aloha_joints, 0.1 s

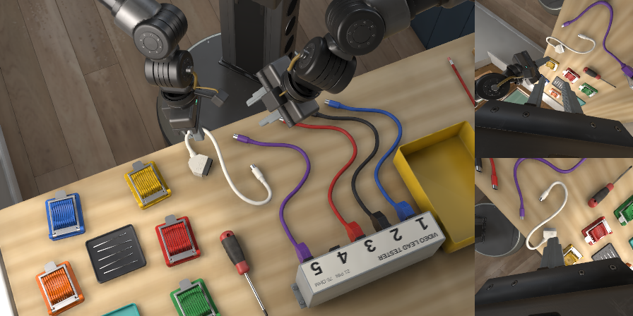R joints 109 -16 -108 82 -54 16 -103, 460 176 168, 4 25 -97, 88 45 16, 0. L joints -16 126 28 123 -40 38 140, 435 309 345, 15 -48 -87, 40 83 -39, 33. Torso joints 610. Camera 974 600 1417, -37 -23 -90, -50 86 -2
[-0.285, 2.192, 0.480, 2.140, -0.692, 0.664, 2.446, 0.30, 1.910, -0.288, -1.881, 1.440, -0.950, 0.278, -1.804, 0.00, 0.610]

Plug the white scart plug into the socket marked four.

[-0.286, 2.192, 0.481, 2.140, -0.692, 0.665, 2.446, 0.30, 1.811, -0.285, -1.916, 1.399, -0.947, 0.252, -1.733, 0.36, 0.610]
